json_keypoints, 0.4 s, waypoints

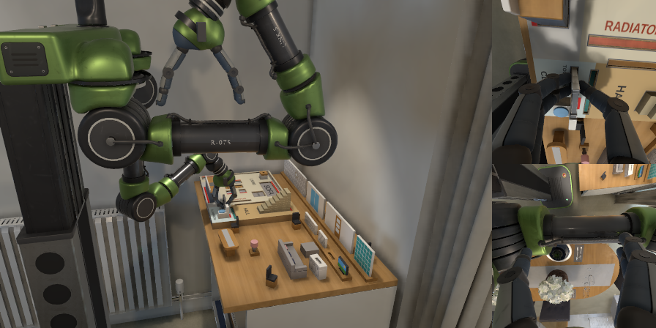R 243 -239 1493, 0 0 -100, 100 0 0, 126, tips 0 -75 146, 12 74 147, -12 74 147. L 393 414 907, 0 -1 -100, 100 -2 0, 5, tips 0 11 145, 12 -11 146, -12 -10 146. Base. Camera 168 -936 1636, 21 90 -37, 97 -22 1
{"right": {"points": [243.2, -238.6, 1612.7, 169.9, -238.7, 1492.9, 316.0, -238.6, 1492.5], "thumb": [0.0, -74.8, 145.6], "index": [11.5, 73.6, 146.7], "middle": [-11.5, 73.6, 146.7]}, "left": {"points": [393.0, 415.1, 1026.6, 404.8, 413.9, 906.6, 380.2, 414.4, 906.7], "thumb": [0.0, 11.1, 145.1], "index": [11.5, -11.1, 146.3], "middle": [-11.5, -10.2, 146.4]}, "base": [0.0, 0.0, 0.000]}

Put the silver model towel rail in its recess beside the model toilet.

{"right": {"points": [243.1, -238.8, 1612.7, 169.8, -238.8, 1492.9, 315.9, -238.8, 1492.6]}, "left": {"points": [392.8, 415.0, 1039.7, 408.8, 413.9, 919.6, 375.9, 414.6, 919.8], "thumb": [0.0, 15.4, 145.1], "index": [11.5, -14.5, 146.2], "middle": [-11.5, -14.9, 146.3]}, "base": [0.0, 0.1, 0.000]}
